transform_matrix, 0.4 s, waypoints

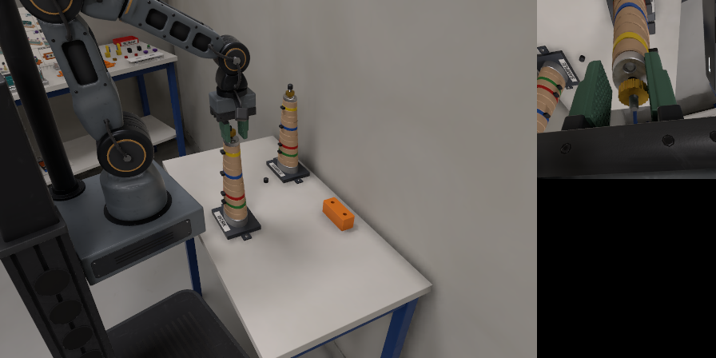R 300 -68 287, 0 1 -100, -98 21 0, 32. Base. Camera -155 -781 723, 51 65 -56, 79 -62 0
matrix: -0.211 -0.977 0.001 0.300 -0.977 0.211 0.007 -0.068 -0.007 0.000 -1.000 0.287; gripper: 0.032
base: 0.000 0.000 0.000

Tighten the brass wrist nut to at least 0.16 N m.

matrix: -0.212 -0.977 0.005 0.307 -0.977 0.212 0.004 -0.034 -0.005 -0.004 -1.000 0.287
